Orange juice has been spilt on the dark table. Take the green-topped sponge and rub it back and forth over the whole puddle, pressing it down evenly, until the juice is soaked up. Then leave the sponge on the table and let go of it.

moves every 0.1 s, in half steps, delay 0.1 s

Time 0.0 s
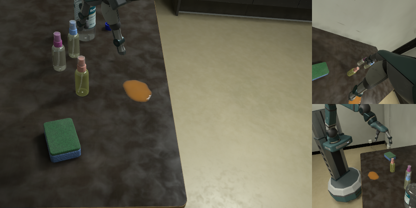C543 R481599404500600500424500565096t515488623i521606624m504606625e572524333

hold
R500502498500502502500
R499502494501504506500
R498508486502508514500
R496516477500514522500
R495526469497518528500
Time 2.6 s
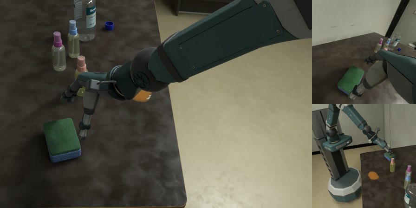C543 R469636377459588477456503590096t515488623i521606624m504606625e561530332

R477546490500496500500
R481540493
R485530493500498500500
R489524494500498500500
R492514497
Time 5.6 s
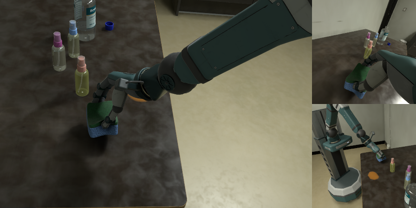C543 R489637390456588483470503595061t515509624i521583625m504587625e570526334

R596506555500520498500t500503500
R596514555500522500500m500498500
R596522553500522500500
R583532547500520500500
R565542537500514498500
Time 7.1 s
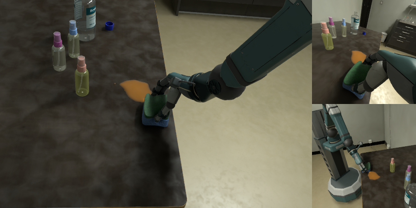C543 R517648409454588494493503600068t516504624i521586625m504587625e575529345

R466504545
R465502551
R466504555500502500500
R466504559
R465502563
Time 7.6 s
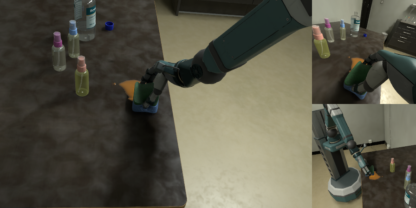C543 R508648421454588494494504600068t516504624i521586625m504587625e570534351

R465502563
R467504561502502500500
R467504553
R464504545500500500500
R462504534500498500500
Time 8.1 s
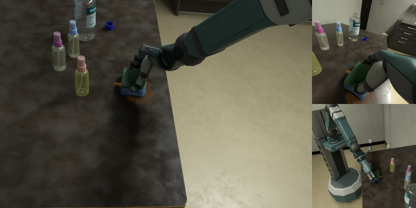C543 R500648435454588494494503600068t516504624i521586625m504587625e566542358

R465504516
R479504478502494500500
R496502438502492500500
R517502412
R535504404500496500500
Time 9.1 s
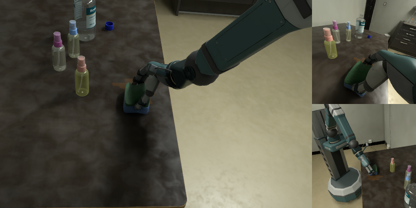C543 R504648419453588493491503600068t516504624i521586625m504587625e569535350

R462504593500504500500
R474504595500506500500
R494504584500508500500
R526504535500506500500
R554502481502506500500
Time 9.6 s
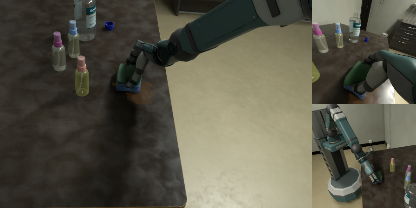C543 R500649438453588495496503600068t516504624i521586625m504587625e566543359

R567502438
R563504419
R554504420
R546504435498500498500
R520504487498502498500
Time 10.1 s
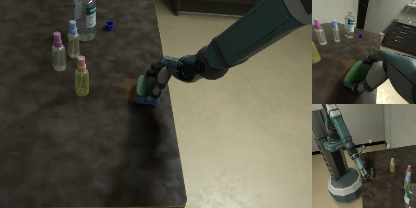C543 R514648423453588497498502600067t517505624i521587625m504588625e572534352

R491504539
R464504577498502500500
R451504587
R442504579
R442504557500496500500
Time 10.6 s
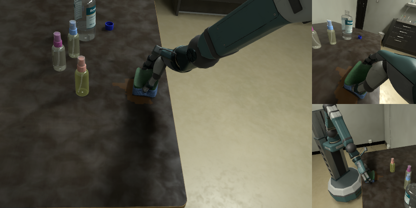C543 R507649437453588497499503600068t516504624i521586625m504587625e569540358

R468502509
R501502462502496500500
R523502427502496500500
R527504413500496500500
R526504407498494500500
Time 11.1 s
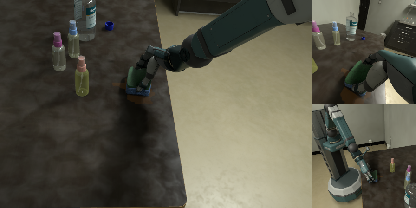C543 R507648429453588496496502600067t515505624i521587625m504588625e570537354

R524504407498494500500
R520504406498492500500
R516504407498492500500
R509496424498492500500
R505490446498494500500
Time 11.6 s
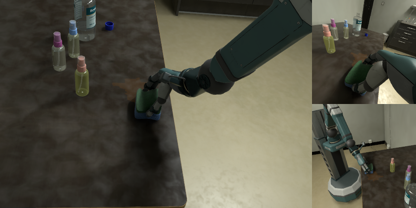C543 R513648407453588493490503600067t515505624i521587625m504588625e573529344

R499492469
hold
hold
hold
Rt500506500
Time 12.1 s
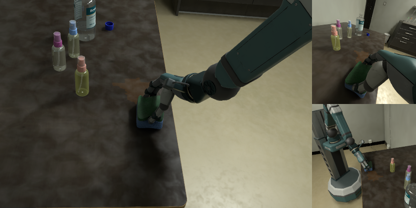C543 R513647404453588492489503599067t515505624i521586625m504588625e574527342

Rt500500501i500502501m500502500
Rt500490501i500512501m500511501
Rt500485499i500515500m500517500
Rt500486498i499511499m500515499
Rt500490497i500510497m500510499
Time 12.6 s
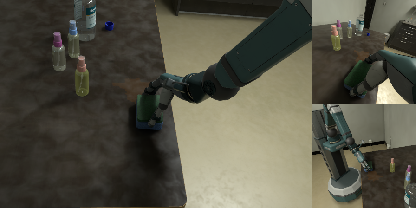C543 R513647403454588492489503599096t515491624i521602625m504604626e574527342

Rt500496499i500505498m500503499
Ri500503499
Rm500499500
hold
hold
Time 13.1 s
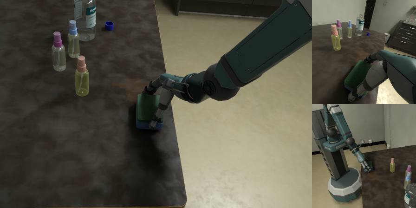C543 R513647403454588492489503599096t515487623i521606624m504607625e574527342

hold
Rt500501500
hold
hold
hold
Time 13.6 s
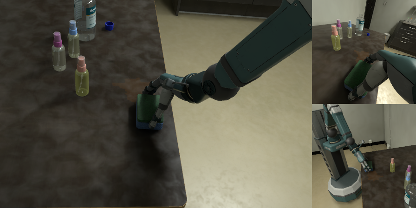C543 R513647403454588492489503599096t515488623i521606624m504607625e574527342

hold
hold
R502498500
R506488499
R514476498500502500500
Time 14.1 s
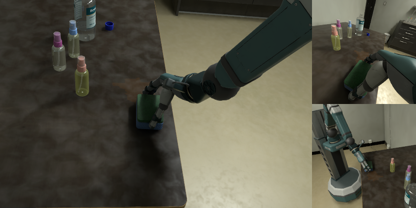C543 R513646403454588492489503599096t515488623i521606624m504607625e575527342

R527454498500504500500
R539436497500506500500
R551424488500506500500
R558422480500508500500
R562432472500508500500
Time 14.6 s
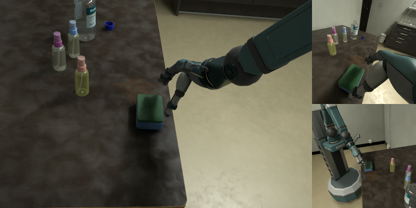C543 R524630401453588495494503600096t515488623i521606624m504607625e587518329

R560444468500506500500
R545464473500504498500
R530478481
R514492492498502500500
hold
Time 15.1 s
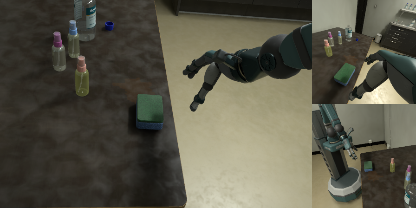C543 R534621396453588497498503600096t515488623i521606624m504607625e597515316

hold
hold
hold
hold
hold
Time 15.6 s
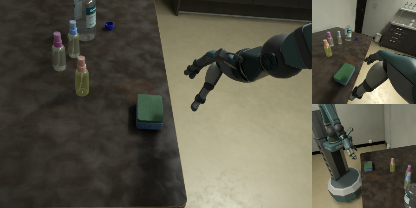C543 R534622396453588497499503600096t515488623i521606624m504607625e597515316

hold
hold
hold
hold
hold
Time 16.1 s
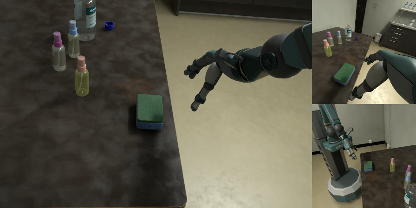C543 R534622396453588497499503600096t515488623i521606624m504607625e597515316

hold
hold
hold
hold
hold
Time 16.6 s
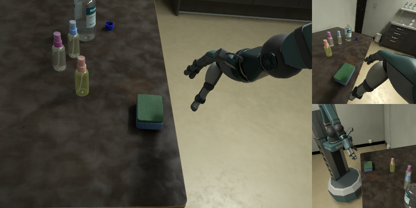C543 R534622396453588497499503600096t515488623i521606624m504607625e597515316

hold
hold
hold
hold
hold
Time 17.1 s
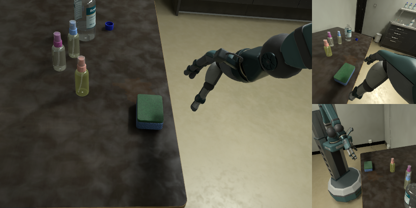C543 R534622396453588497499503600096t515488623i521606624m504607625e597515316

hold
hold
hold
hold
hold
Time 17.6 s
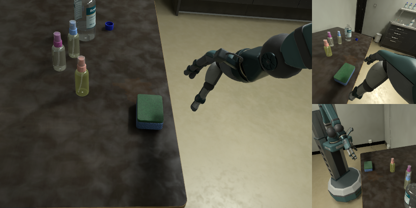C543 R534622396453588497499503600096t515488623i521606624m504607625e597515316

done
